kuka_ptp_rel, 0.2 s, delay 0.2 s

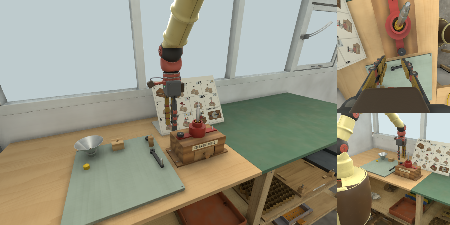R joints 22 34 27 72 0 48 98, 654 -248 138, -1 0 -100, -87 50 1, 48. Torso joints 342. Base. Camera 231 163 428, 68 -63 -38, -69 -73 -2

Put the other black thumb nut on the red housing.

PTP_REL {A1 -1.02, A2 2.78, A3 -1.18, A4 -2.99, A5 -0.64, A6 1.29, A7 -12.77}
